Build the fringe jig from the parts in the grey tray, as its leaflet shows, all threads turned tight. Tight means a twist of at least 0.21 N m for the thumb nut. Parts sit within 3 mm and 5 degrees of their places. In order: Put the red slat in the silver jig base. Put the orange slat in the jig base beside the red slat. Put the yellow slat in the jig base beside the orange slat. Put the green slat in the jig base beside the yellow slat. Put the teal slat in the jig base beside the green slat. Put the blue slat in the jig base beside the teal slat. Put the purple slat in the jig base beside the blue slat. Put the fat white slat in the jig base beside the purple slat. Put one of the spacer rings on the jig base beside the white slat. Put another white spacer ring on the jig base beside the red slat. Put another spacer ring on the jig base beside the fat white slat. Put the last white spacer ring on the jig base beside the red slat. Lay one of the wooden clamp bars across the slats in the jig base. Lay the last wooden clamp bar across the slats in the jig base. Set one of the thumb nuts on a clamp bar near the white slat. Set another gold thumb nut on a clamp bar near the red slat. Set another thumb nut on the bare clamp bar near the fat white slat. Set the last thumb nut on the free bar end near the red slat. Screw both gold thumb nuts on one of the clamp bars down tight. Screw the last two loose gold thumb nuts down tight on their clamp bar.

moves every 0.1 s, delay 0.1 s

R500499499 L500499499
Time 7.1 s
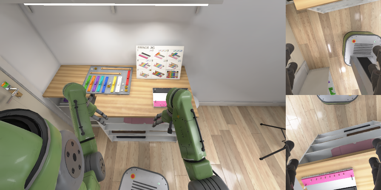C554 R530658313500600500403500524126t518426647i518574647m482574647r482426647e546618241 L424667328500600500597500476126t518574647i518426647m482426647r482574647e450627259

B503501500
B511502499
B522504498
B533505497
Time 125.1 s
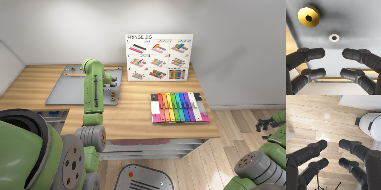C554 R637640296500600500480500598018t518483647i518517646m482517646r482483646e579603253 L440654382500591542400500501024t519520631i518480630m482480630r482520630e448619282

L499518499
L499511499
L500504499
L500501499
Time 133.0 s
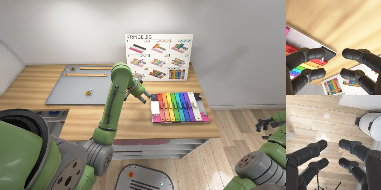C554 R637639296500600500480500598018t518483647i518517646m482517646r482483646e578602253 L489641355530591529432499573024t519520631i518480631m482480630r482519630e455618269

L436500528500488500500e491498514
L437500525501488501500e489498514
L437500521501488501500e488499513
L438500518500489501500e487498513
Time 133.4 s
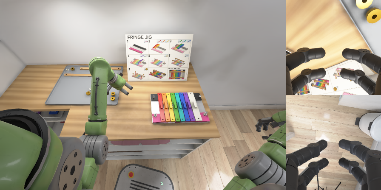C554 R637640296500600500480500598018t518483647i518517646m482517646r482483646e579602253 L464641366525591534421499561024t519520631i518480631m482480630r482520630e450617275

L440500516500489500500e486497514
L442500516501488500500e485497514
L443501516501488501500e484498516
L443502517500488501500e483497518
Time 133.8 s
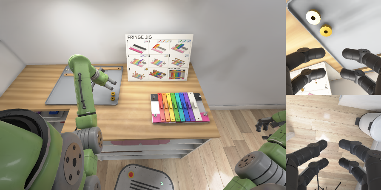C554 R637639296500600500480500598018t518483647i518517646m482517646r482483646e579602253 L437641374519591538411500546024t519520631i518480631m482480630r482520630e444616281

Re500499501 L445507519500488500500e481499520
L447513519500489500500
L454518516500490501500
Re501504501 L462519513501491501500e492501507
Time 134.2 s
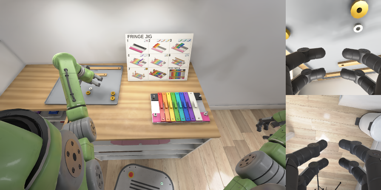C554 R637639296500600500480500598018t518483647i518517646m482517646r482483646e579601253 L418645380515591539406501534024t519520631i518480631m482480630r482520630e437615289

L474517508501493501500
L484511505501495501500
L493505502
hold
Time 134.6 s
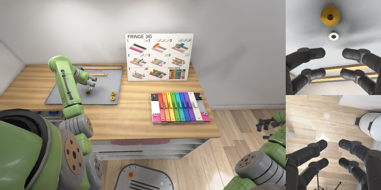C554 R637639296500600500480500598018t518483647i518517646m482517646r482483646e579602253 L410650383511591541404500527024t519520631i518480631m482480630r482520630e434615291

hold
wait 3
L501499499
hold
hold
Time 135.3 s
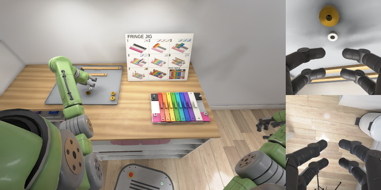C554 R637639296500600500480500598018t518483647i518517646m482517646r482483646e579602253 L410650383511591541404500527024t519520631i518480631m482480630r482520630e434615290

hold
L501504499e501496498
Re500498500 L501509499e501499498
L501517499
L501522499
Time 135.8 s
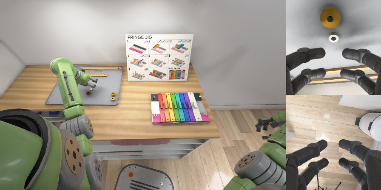C554 R637640296500600500480500598018t518483647i518517646m482517646r482483646e579602253 L411654383511591541404500527024t519520631i518480631m482480630r482520630e435616289

L500518499
L500511499
L500505499
hold
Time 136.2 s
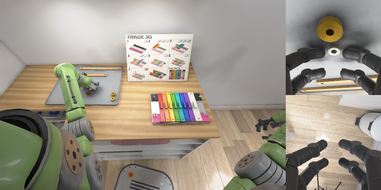C554 R637640296500600500480500598018t518483647i518517646m482517646r482483646e579602253 L411661383511591541404500527024t519520631i518480630m482480630r482520630e435619289

hold
hold
Lt500494500i500505500m500505500r500496500
hold
Lr500496500
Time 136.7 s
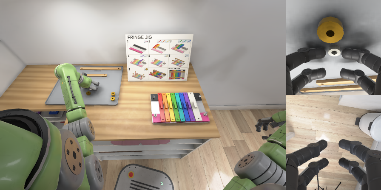C554 R637640296500600500480500598018t518483647i518517646m482517646r482483646e579602253 L411661383511591541404500527016t519515630i518483630m482484630r482517630e435619289

Lt500497500i500505500m500505500r500496500
Lt500502500i500500501m500505500r500496500
Lr500496500
Lt500501500i500501500m500501500r500500501
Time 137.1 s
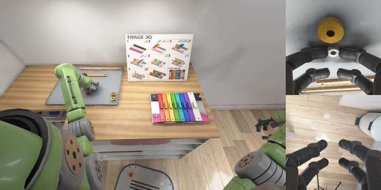C554 R637640296500600500480500598018t518483647i518517646m482517646r482483646e579602253 L411661383511591541404500527016t519516630i518484631m482489630r482512630e435619289

Lt500497499i500505498m500503498r500497499
L499496499t500496499r500497498
L499489499i500505498
L503473499500501500500i500504499
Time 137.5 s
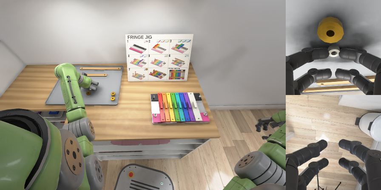C554 R637640296500600500480500598018t518483647i518517646m482517646r482483646e579602253 L411658383511591541404500527013t519515630i518486630m482491629r482510629e435618289

L510457498500503500500
L525457496500506500500m500500501r500500501
L545475493500509499500
L559491492500510499500
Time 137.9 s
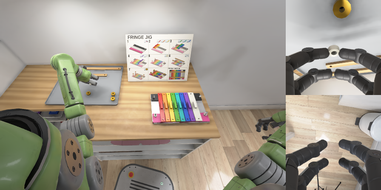C554 R637640296500600500480500598018t518483647i518517646m482517646r482483646e579602253 L421645382514590540406500534013t519515631i518486631m482491629r482510629e438613289

L565498491500511500500
L566499491500511500500m500501499r500500499
L565500491499511499500t500497498i500505498r500499499
L564500491499511499500
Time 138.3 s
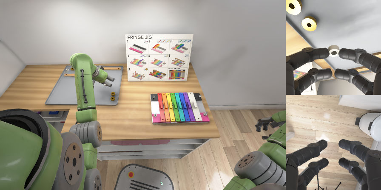C554 R637640296500600500480500598018t518483647i518517646m482517646r482483646e579602253 L451644378520591537413499549013t519515631i518486631m482492629r482509629e447614284

L564500491500511499500
L564500491500510499500
L565500491500510499500
L565500491500511499500i500504498r500501500
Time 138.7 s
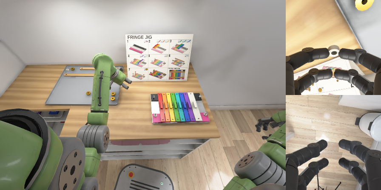C554 R637640296500600500480500598018t518483647i518517646m482517646r482483646e579602253 L478644375525591534421499561012t519515630i518486631m482492629r482509629e454615282

L564500491500511499500r500500501
L564500491500511499500r500499500
L563499491500511499500
L563498491500511499500
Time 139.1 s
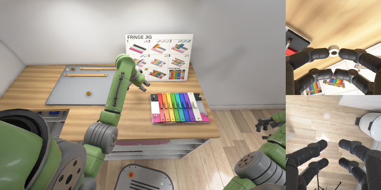C554 R637640296500600500480500598018t518483647i518517646m482517646r482483646e578602253 L502644371530591530430500572012t519515630i518486631m482492629r482509629e461614284

L563499491500510499500
L564499491500510499500
L564500491500510499500
L563499492500511500500
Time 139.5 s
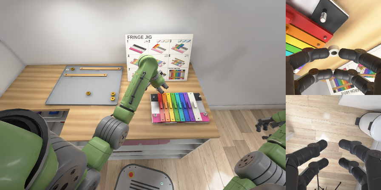C554 R637640296500600500480500598018t518483647i518517646m482517646r482483646e578602253 L529644368534591525441500581012t519515630i518486631m482492629r482508629e471611288

L563499492500511500500
L563498492501510499500
L563499491501510499500
L563499491500510499500
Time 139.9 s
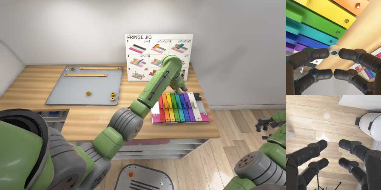C554 R637640296500600500480500598018t518483647i518517646m482517646r482483646e578602253 L559645364537591519456500590012t519515630i518486631m482492629r482508629e485606294

L563498492500511499500
L560498493501510499500
L553498493501509499500
L541499495500507499500
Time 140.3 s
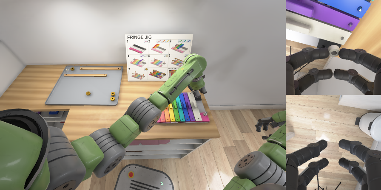C554 R637640296500600500480500598018t518483647i518517646m482517646r482483646e578602253 L583645360539591513469500595012t519515630i518486631m482492629r482508629e500596299

L527498497500504499500
L513498498501502499500
L503499499
Lt500498499m500499500r500502500
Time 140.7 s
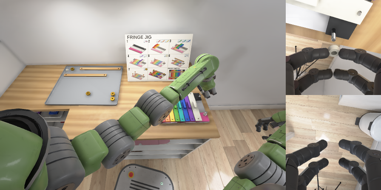C554 R637640296500600500480500598018t518483647i518517646m482517646r482483646e578602253 L589644360540591512471500596012t519515630i518486631m482492629r482508629e506592301

hold
hold
L499499500
hold
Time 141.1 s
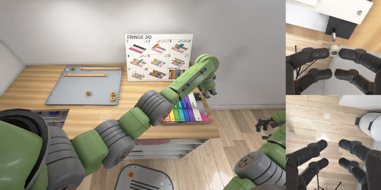C554 R637640296500600500480500598018t518483647i518517646m482517646r482483646e578602253 L589644360540591512471500596013t519515630i518486630m482491629r482510629e506592301

L498501499502500500500
L498504498504500501500
L499510497506500503500
L500513498507500503500
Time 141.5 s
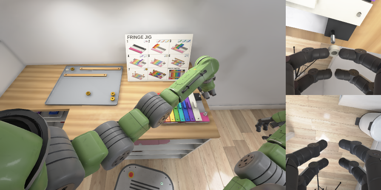C554 R637640296500600500480500598018t518483647i518517646m482517646r482483646e578602253 L589646360538591517471495596013t519515630i518486630m482491629r482510629e506594299

L499517498
L498517499
L499515499
L499513499
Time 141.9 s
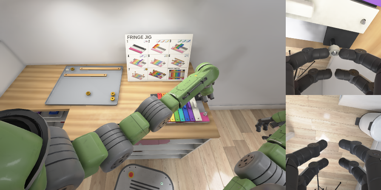C554 R637640296500600500480500598018t518483647i518517646m482517646r482483646e578602253 L589654360537591520472491595013t519515630i518486630m482491629r482510629e506598298

L499509499
L499505499
L499502499
hold
